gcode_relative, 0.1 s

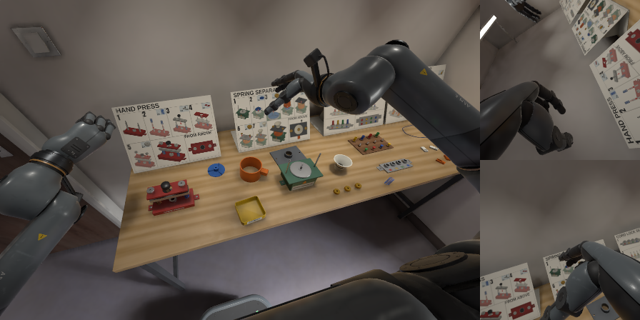R 552 -224 417, 47 60 -65, 84 -53 12, 96, tips 17 -13 122, 29 106 123, 6 107 125, -18 107 121. L 607 265 372, 97 21 -10, -23 93 -30, 21, tips 17 -20 124, 26 -72 125, 6 -44 75, -13 -40 66. Base. Head -14 47. Camera 128 -20 656, 66 -17 -73, -25 -97 0

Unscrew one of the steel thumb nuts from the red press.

T2 G91 G1 X0.5 Y-6.7 Z-32.2 A-7.9 B9.9 C2.1 S20.7
